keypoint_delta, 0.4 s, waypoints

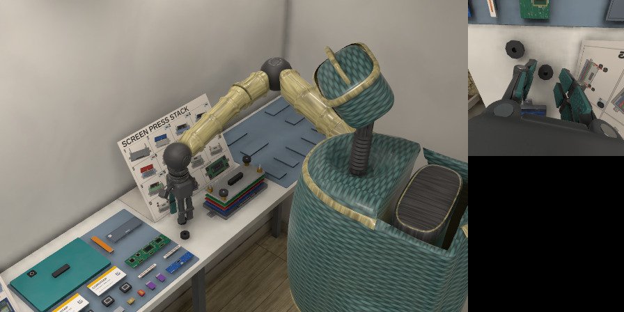R -164 1259 1394, 1 100 1, -56 0 83, 44. Base. Camera 1306, 1 59 81, 100 -1 0

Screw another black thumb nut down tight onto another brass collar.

R500528500 B500500500
